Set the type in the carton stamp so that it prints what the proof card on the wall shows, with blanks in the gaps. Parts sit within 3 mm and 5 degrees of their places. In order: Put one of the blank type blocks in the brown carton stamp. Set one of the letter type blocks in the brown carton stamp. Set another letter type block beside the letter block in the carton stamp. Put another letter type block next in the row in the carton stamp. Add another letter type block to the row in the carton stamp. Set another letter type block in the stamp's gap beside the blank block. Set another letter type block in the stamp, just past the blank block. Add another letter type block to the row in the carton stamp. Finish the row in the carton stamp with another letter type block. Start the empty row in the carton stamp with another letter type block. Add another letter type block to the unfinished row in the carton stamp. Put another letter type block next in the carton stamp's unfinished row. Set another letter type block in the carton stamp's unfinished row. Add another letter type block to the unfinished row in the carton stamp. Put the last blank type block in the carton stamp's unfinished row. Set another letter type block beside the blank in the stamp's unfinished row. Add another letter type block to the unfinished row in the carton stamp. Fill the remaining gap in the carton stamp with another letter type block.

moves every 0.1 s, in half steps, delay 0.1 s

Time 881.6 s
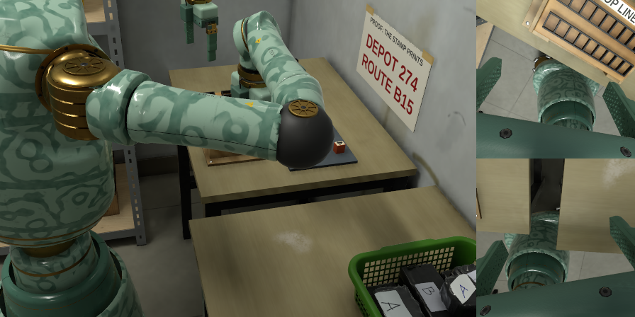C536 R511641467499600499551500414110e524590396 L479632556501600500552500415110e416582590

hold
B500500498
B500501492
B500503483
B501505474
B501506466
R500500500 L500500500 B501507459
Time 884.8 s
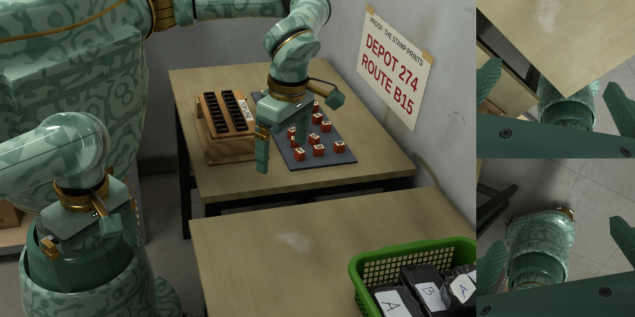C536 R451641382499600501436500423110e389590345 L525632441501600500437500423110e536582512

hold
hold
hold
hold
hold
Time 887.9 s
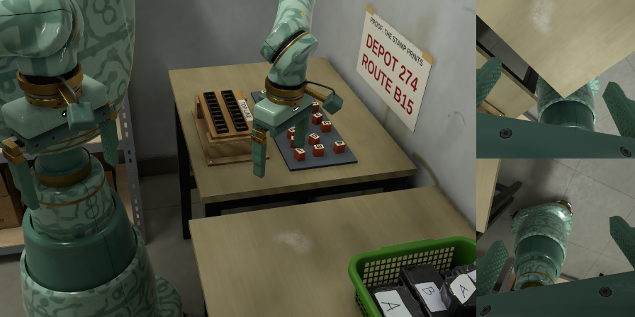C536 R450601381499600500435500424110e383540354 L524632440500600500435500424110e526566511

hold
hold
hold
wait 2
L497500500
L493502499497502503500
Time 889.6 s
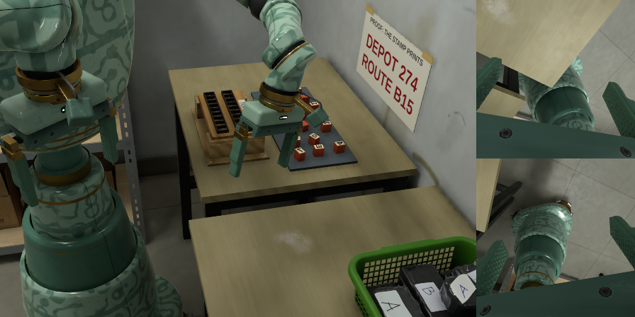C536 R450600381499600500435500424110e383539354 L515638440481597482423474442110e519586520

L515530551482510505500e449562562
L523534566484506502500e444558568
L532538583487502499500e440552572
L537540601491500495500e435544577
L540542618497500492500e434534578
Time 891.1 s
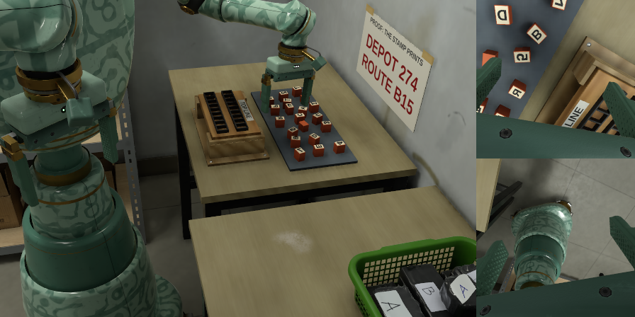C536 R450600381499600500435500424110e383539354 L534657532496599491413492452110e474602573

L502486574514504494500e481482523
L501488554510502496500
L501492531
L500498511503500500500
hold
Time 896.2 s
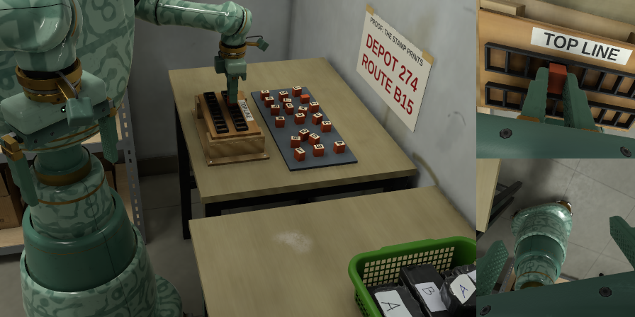C536 R450600381499600500435500424110e383539354 L501664549501600501523501403017e431605571

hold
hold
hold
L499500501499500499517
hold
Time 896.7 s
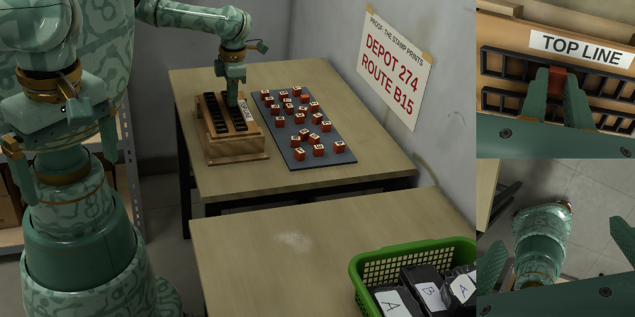C536 R450600381499600500435500424110e383539354 L501666549501600501522501403021e431606570

hold
hold
L500486500
L500464500
L507458498501512501500e512492517
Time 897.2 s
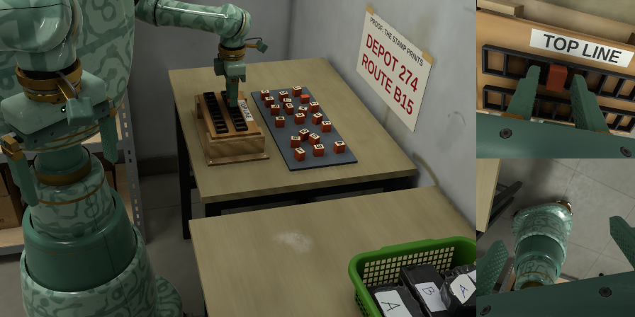C536 R450600381499600500435500424110e383539354 L500664549502600501522500403034e430605571

L515474495501532501500e526494519
L534490488500558500500e547494523
L552498480500582500500e571494526
L569500474499598501500e593494522
L579502473499604501500e602494514
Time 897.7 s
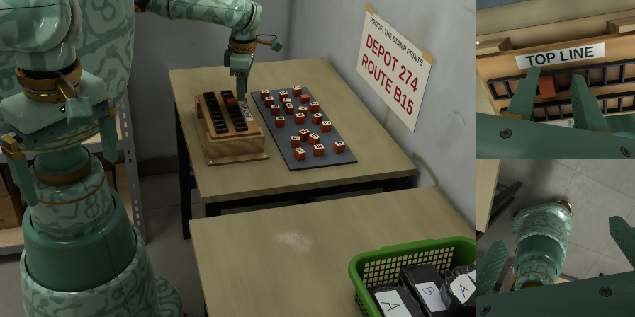C536 R450600381499600500435500424110e383539354 L509659546501600501475501403034e440603576

L583500468500606500500e603494504
L583500468500604500500e598494496
L583498468499604499500e594492488
L581498470497604500500e590492481
L583512468499606499500e583500468
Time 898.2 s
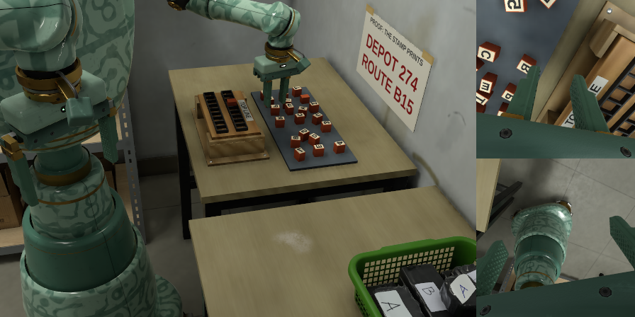C536 R450600381499600500435500424110e383539354 L531660538500600500407500464034e466602577

L583536468499606499500e575510453
L578552470499606499500e566514442
L570556473499604499500e558512442
L555550477499594499500e545510449
L538540483499576499500
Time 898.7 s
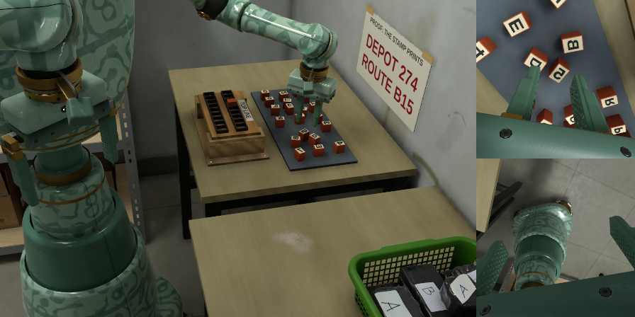C536 R450600381499600500435499424110e383539354 L551670531499600500416499554034e486603565

L521524490499550499500
L507510496499524499500
hold
hold
L499500499
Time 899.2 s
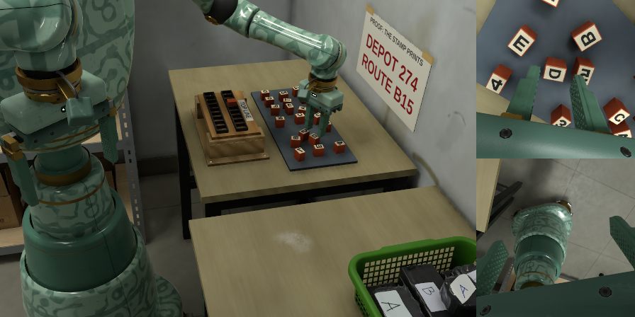C536 R450600381499600500435500424110e383539354 L555674529499600500436499577034e491604559

hold
hold
L499500499
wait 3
L501516501500498497500
L501532501498498496500
L500530500
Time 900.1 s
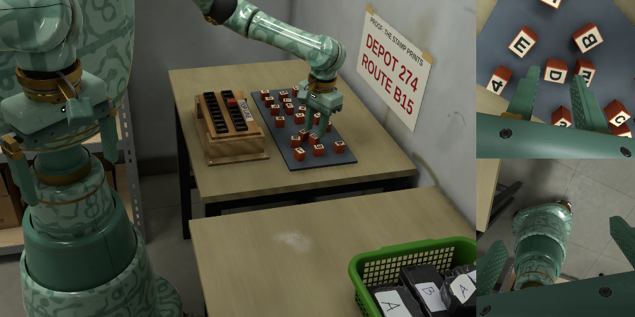C536 R450600381499600500435500424110e383539354 L555676529500600500436500577034e491604559

L500524503499500499466
hold
L497526503
hold
L499522499500500500500
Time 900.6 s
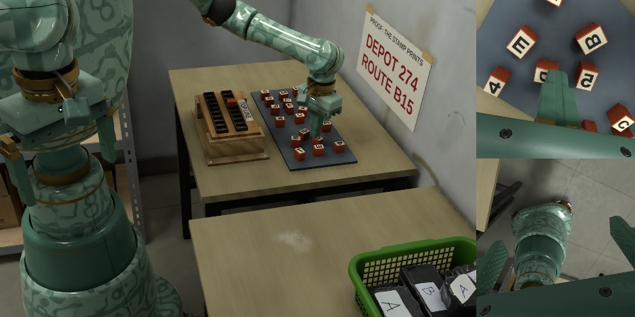C536 R449600381499600500435500424110e383539354 L555677529502600499435502576000e491605558

L497502500
L496476499499498501500
L487442499499488501500
L469418498500474500500e484480540
L440416493501458501500e469480550
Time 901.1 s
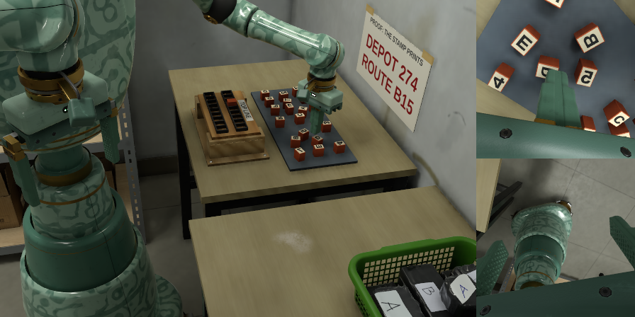C536 R450600381499600500435499424110e383539354 L554672528501600499433502574000e490603562

L418428491500448503500e460480556
L401448488500442503500e449484554
L391468487500440503500e445490544
L386484486499438504500e437498534
L388496487500440506500e436504524
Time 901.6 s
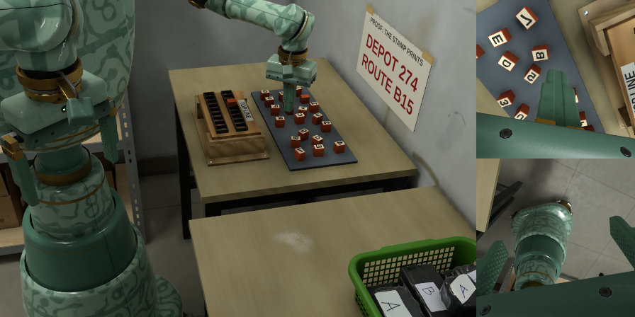C536 R450600381499600500435500424110e383539354 L533656526502600500407502537000e478599575

L396502487502440504500e435508516
L411506490500440503500e439510509
L433508492500450503500e451510503
L456510494500462503500e465510497
L479506496501480501500
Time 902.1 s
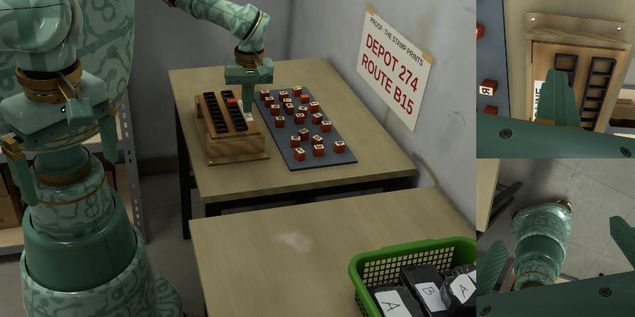C536 R450600381499600500435500424110e383539354 L509656523501600500401501486000e462601579

hold
hold
hold
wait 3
L500500503
hold
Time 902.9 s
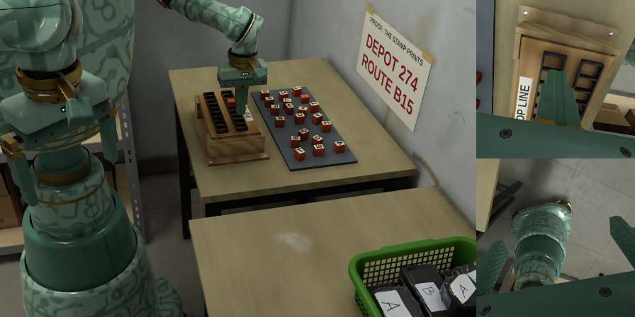C536 R450600381499600500435500424110e383539354 L506657522500600500403500478000e460602578

hold
hold
L513500501500512500534
L533500503500526500500
L561500506500542500500
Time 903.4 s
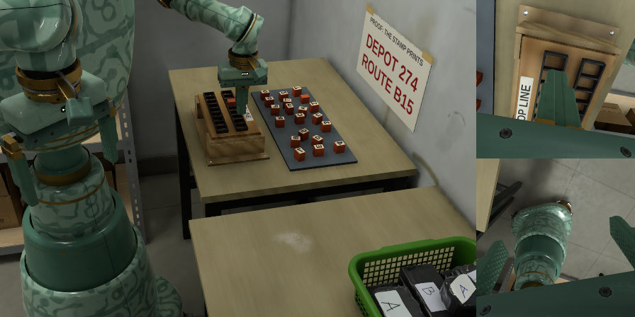C536 R450600381499600500435500424110e383539354 L507657523500600500402500481009e461601578

L585500509499552499500e561494489
L604500510499558499500e569494480
L611506511499560499500e571498471
L613530511499560499500e567508456
L613558511499560499500e559520440
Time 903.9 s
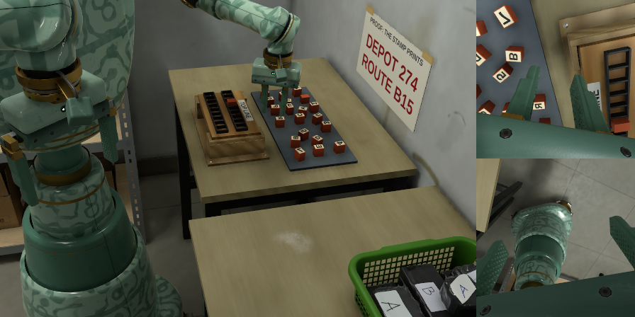C536 R450600381499600500435500424110e383539354 L530658525500600500403500526034e477600575

L605566509499562499500e555522434
L588560506500560497500
L565544504500550497500
L543532505500538497500
L520518502500522497500
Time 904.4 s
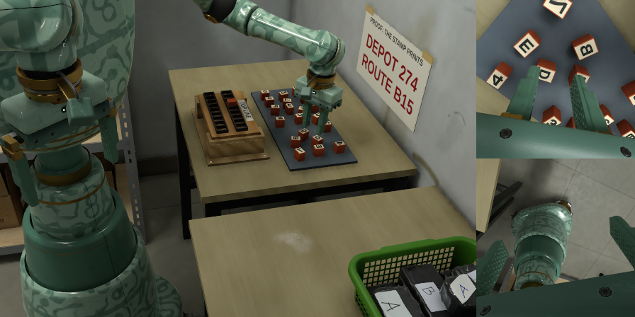C536 R450600381499600500435499424110e383539354 L554672527499600500429499570034e491603559

L506506500
hold
hold
L500520500500498497500
L501536499498498496500
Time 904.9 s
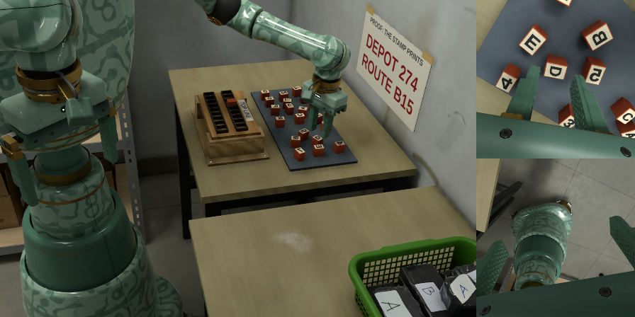C536 R450600381499600500435500424110e383539354 L557674527500600500436500577034e493603557

L500532500
L500516500499500499466
hold
hold
hold
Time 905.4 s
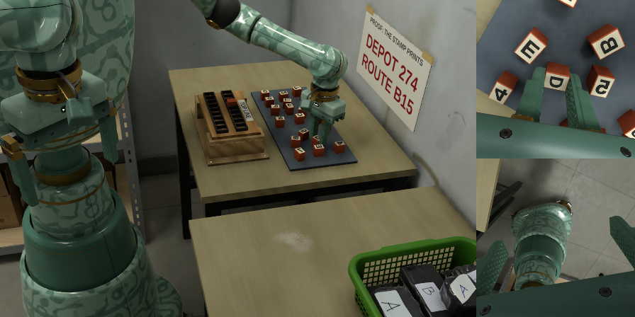C536 R450600381499600500435500424110e383539354 L557680527501600499436502577023e492605555

L500496500
L500476500
L497452500500496500500
L486430500500488500500
L467420499501474501500e483482544
L439420497500458503500
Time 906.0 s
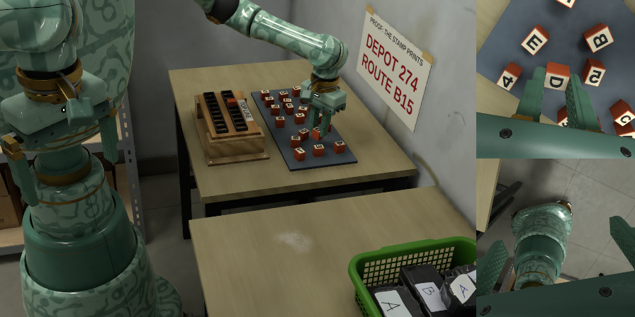C536 R450600381499600500435500424110e383539354 L556671527502600499433502574023e492603560

L414428495500446503500
L394448493500442503500
L385470490499440504500e440490548
L382486490500440506500e434498537
L382496490500440506500e431504529
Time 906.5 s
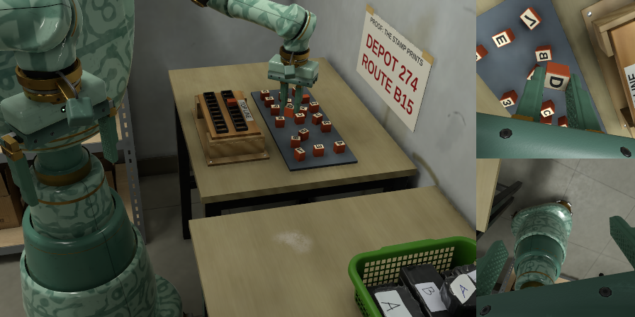C536 R450600381499600500435500424110e383539354 L534656525502600500407502537023e480598575

L392502491500438503500e431506520
L408508492500440503500e434510512
L431510495500450503500e448510503
L455508496500464503500e463510498
L477504498501480501500
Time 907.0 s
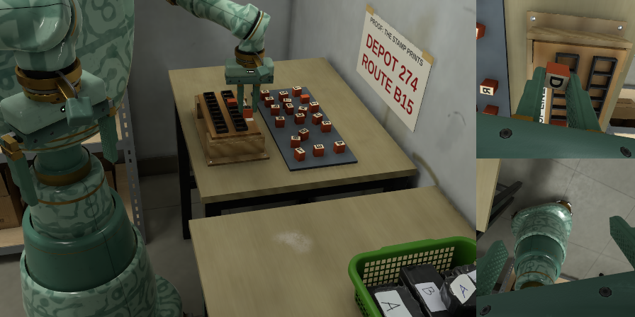C536 R450600381499600500435500424110e383539354 L509657523501600500401501486023e463600579

L492502500
L499502501500498500500
L500500500
hold
L500502500
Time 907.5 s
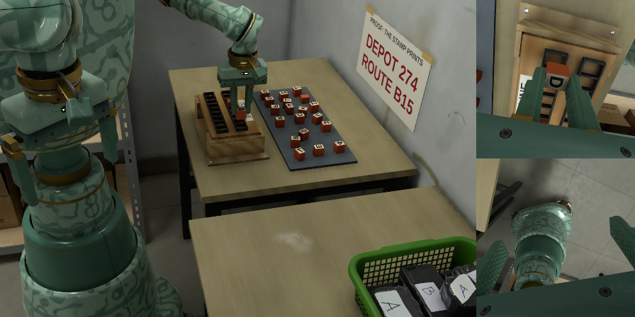C536 R450600381499600500435500424110e383539354 L506657523500600500403500477023e460601579

L499516501500500497500
L500530503498500493500
L500534503
L500528500
L501520499501500499500
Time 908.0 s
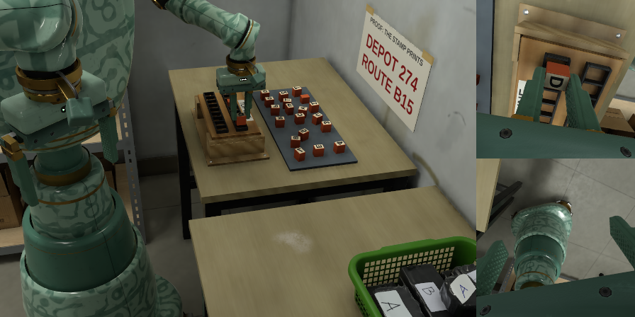C536 R450600381499600500435500424110e383539354 L506663523503600499403503477023e457602578

L500514500
hold
hold
hold
L499500501500500500511
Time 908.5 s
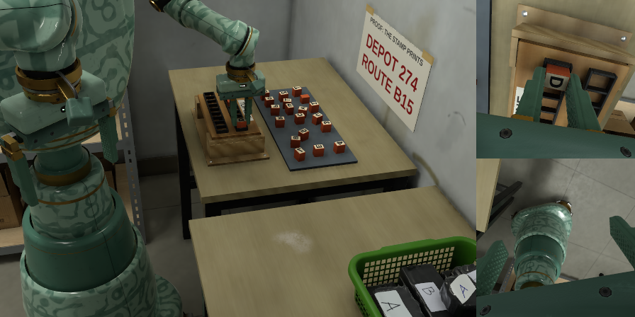C536 R450600381499600500435500424110e383539354 L507666523504600500403504477023e456604577

hold
hold
hold
L500496500
L500476500
L503458500e509490508
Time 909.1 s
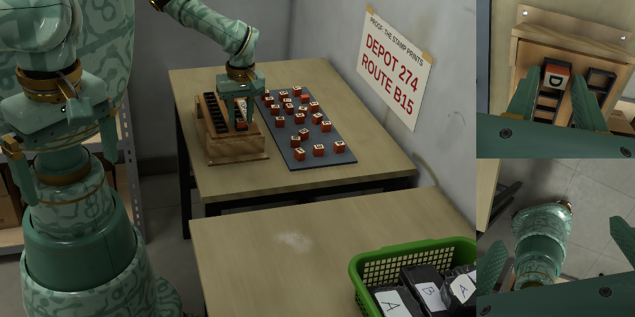C536 R450600381499600500435500424110e383539354 L507665523504600500403503477034e456603577

L513468498
L530486495499502501500
L558498491500502503500
L585500489500504503500
L603502487e581510464
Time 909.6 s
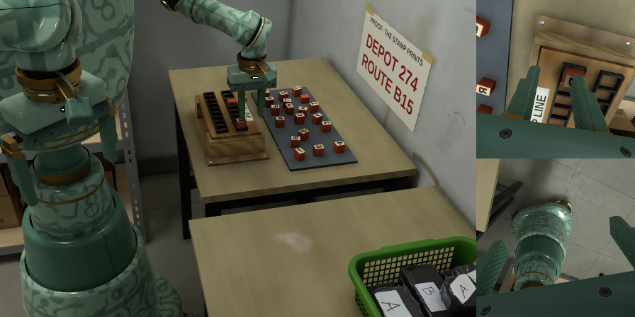C536 R450600381499600500435500424110e383539354 L515660522503600500402502478034e463602577

L610504486500504500500e578512453
L611524484500504500500e573518440
L611544484e567520429
L601556486500502500500e559518424
L587552489500504500500e550510427
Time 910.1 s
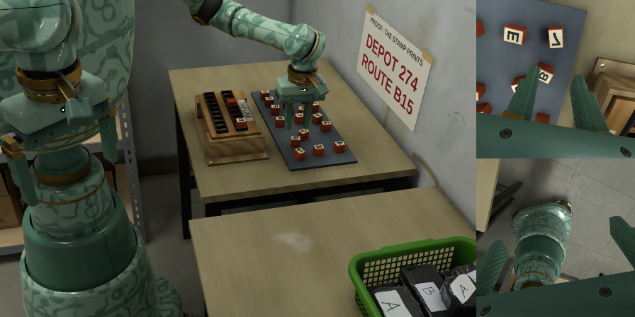C536 R450600381499600500435499424110e383539354 L544666518500600500402500481034e483606563

L563544491e540506441
L542532493
L520518497501502499500
hold
hold
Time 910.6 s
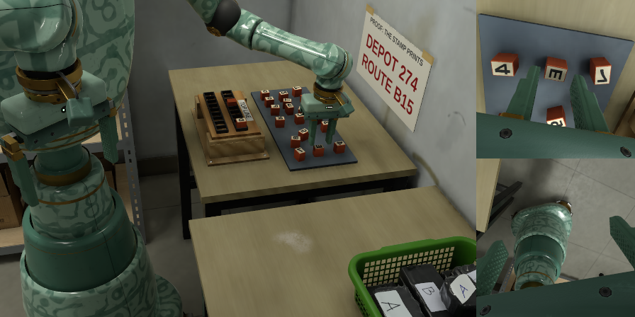C536 R450600381499600500435500424110e383539354 L557674517499600500402499483034e493607549

hold
L500518500500498497500
L499534501500498494500
L499530501
L499516501499498499466
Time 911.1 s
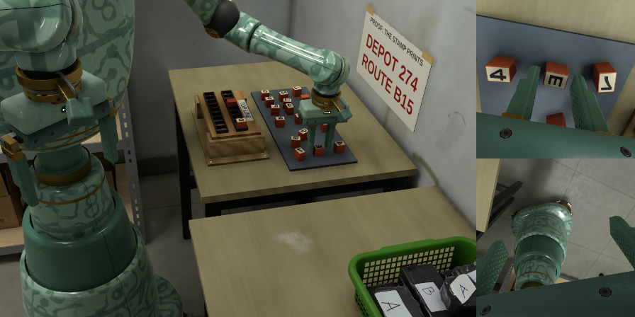C536 R450600381499600500435500424110e383539354 L556679517502600501402502482034e492608549

L500506500
L500502500500500500500
hold
L500498500
L500478500
L497452500
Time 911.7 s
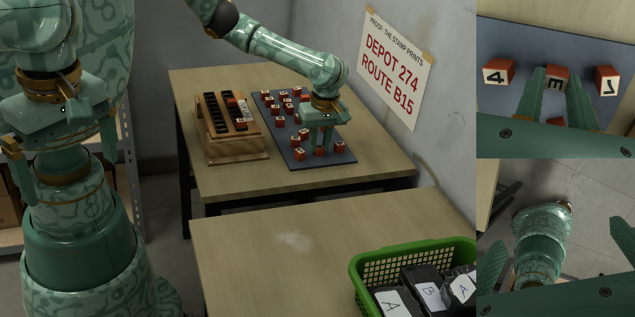C536 R450600381499600500435500424110e383539354 L557680517502600500402502481023e492608548

L485430505
L468420508500498500500
L440420514
L414428521500498503500e455482573
L393446525500498503500e440484575
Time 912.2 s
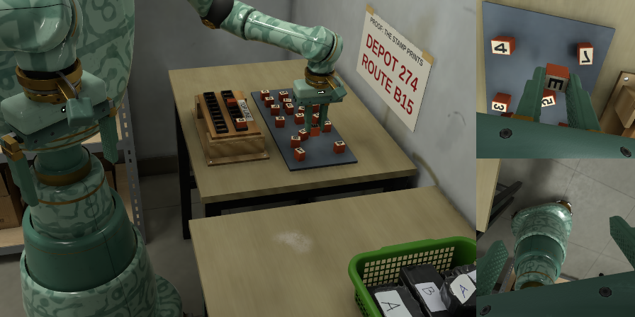C536 R450600381499600500435500424110e383539354 L550663518503600500402503481023e488605559

L385468526500498503500e428484570
L382486526500496503500e421484560
L383496524e414486550
L392502524e412490538
L409506521501498501500e419492528
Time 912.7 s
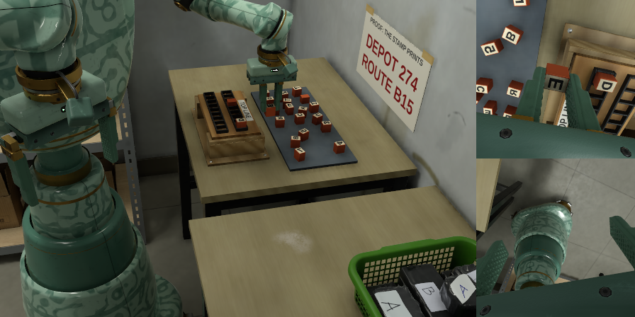C536 R450600381499600500435500424110e383539354 L521655524503600500402503479023e469601576

L431510515e435496516
L455510510499498501500
L476506505499498501500
hold
hold
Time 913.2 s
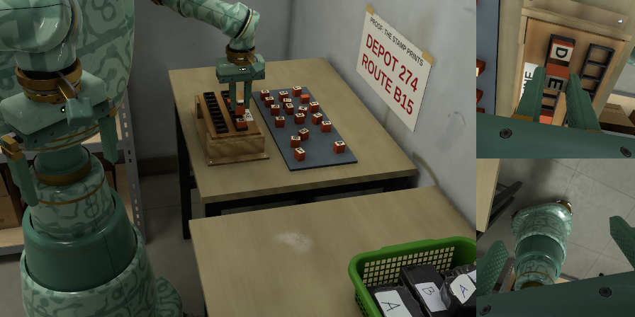C536 R450600381499600500435500424110e383539354 L506657528502600500403502477023e454600580

hold
L500516500501500499500
L500532500500502497500
L499536501
L499528501
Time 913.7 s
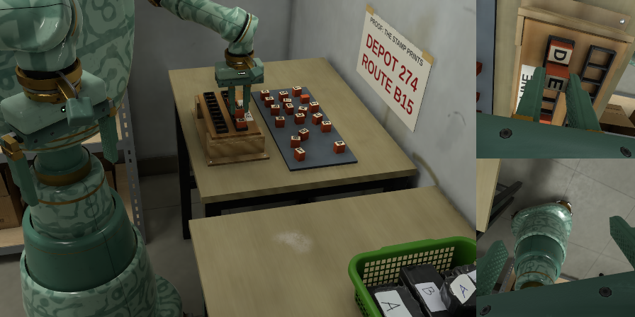C536 R450600381499600500435500424110e383539354 L506661528503600500403503477023e453601579

L499518499
L497512500
L497506500
hold
hold
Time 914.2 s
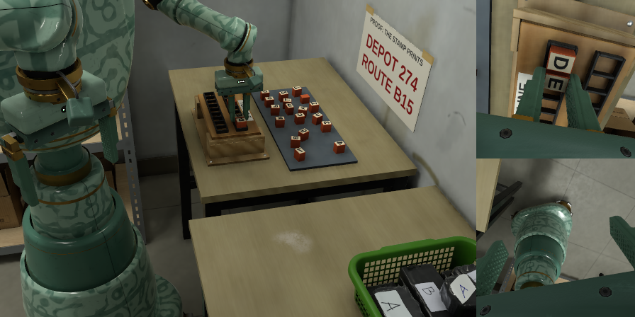C536 R450600381499600500435500424110e383539354 L506665528504600500403504478023e451603578

L497500500500500500511
hold
L500500500
hold
L500488500
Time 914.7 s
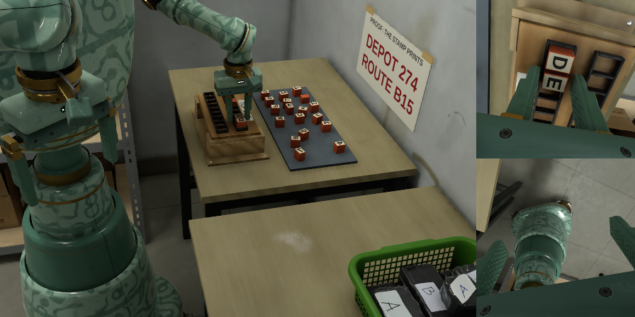C536 R450600381499600500435500424110e383539354 L505666528504600500403504478034e451603578

L500464500
L506460508e510486512
L515476522501502501500e507488513
L531492546500506503500e507484515
L549498574500510503500e512474522
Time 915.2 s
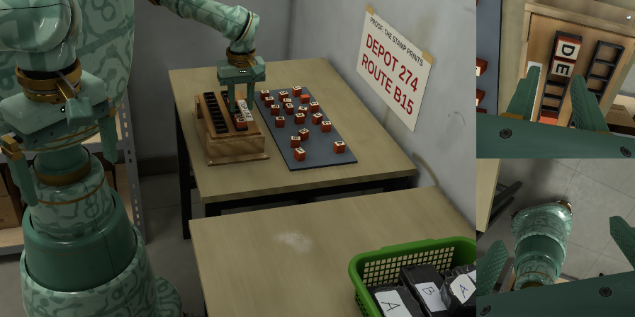C536 R450600381499600500435500424110e383539354 L507659531503600500402503479034e453600580

L563508596500512503500e513474521
L572522610501512501500e519484512
L572540607500512500500e524498501
L566562596500512500500e529512487
L554566579501510501500e532518481
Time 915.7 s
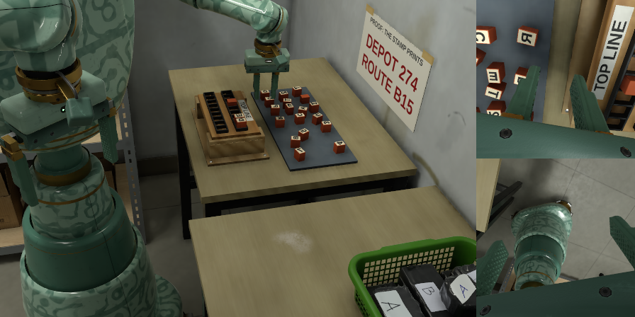C536 R450600381499600500435500424110e383539354 L525665556501600499401500489034e457596584

L537550557503508500500
L519528532501506499500
L507510513
hold
hold
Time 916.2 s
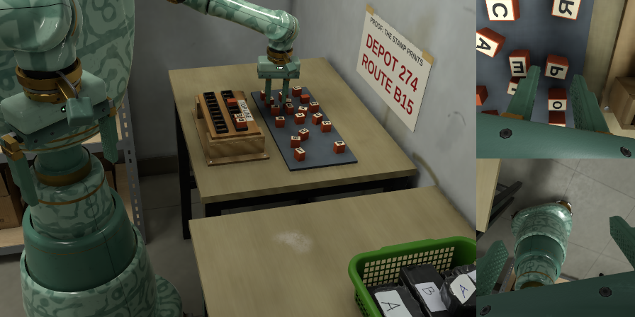C536 R450600381499600500435500424110e383539354 L532674566500600500400500495034e463598581

hold
L500520497501500499500
L498536496500498497500
L498532496500498497500
L499516499501500499466
L500506500
